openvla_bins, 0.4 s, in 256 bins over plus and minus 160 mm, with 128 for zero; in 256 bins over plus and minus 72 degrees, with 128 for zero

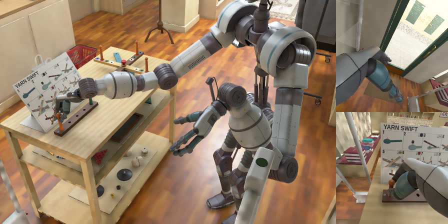R -571 29 1740, -35 89 29, -73 -45 51, 4, tips 21 40 153, 24 73 155, 9 54 93. L 32 84 1210, -82 37 43, 8 -68 73, 119, tips 21 14 152, 30 -130 154, 6 -130 154. Base. Camera 1182, 1 -80 -61

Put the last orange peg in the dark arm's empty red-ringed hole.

128 119 121 128 128 128 0 129 137 125 129 121 125 128 128 123 128 128 128 128 128 128 255 128 128 128 128 128 128 128 128 128 128 128 128
